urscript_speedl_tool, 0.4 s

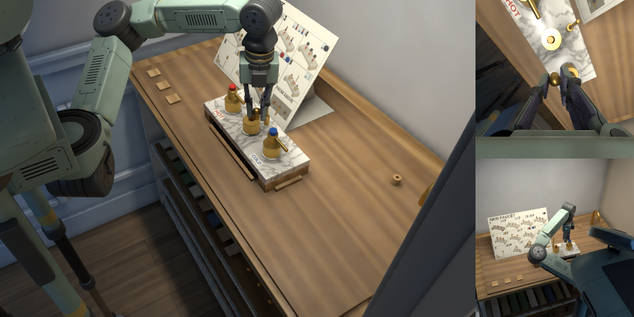R 44 645 759, -1 100 -1, 100 1 0, 19. Base. Camera 838, 0 73 68, 100 0 0

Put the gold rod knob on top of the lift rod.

speedl(in_tool([0.166, 0.065, -0.065, 0.00, 0.00, 0.00]), a=5)
rq_move(253)
set_base([0.000, 0.000, 0.000])
